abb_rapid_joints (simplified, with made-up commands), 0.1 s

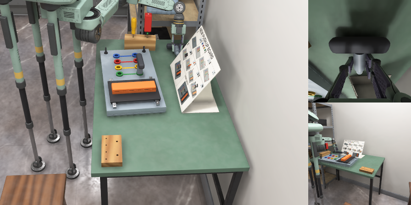R joints -84 100 98 85 59 79 -99, 678 301 36, 8 -34 -94, 98 21 0, 32. Torso joints 606. Base. Camera 795 -1616 1197, -9 76 -64, 98 17 6
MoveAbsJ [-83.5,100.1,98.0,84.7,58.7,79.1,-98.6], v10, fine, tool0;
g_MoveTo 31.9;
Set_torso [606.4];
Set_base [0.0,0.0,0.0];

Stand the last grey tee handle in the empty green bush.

MoveAbsJ [-85.1,104.2,94.8,89.9,55.8,80.0,-103.1], v300, fine, tool0;
g_MoveTo 21.9;
